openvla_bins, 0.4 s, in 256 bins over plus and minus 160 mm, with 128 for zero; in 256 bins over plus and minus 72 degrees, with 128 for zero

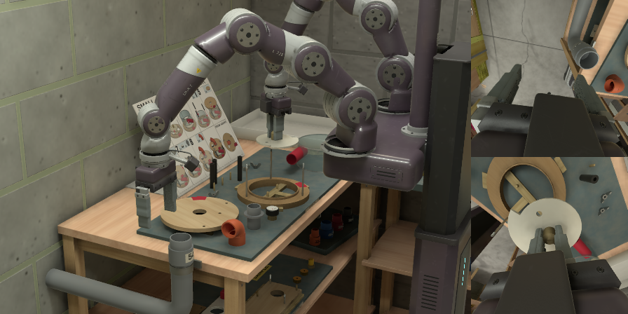R 119 -67 2251, 0 94 35, -54 -30 79, 21. L -177 130 1708, 0 94 34, 47 -30 83, 94. Base. Camera 876, 0 -94 -34

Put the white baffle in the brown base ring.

124 175 97 128 108 120 0 128 128 128 128 128 128 255 128 128 128
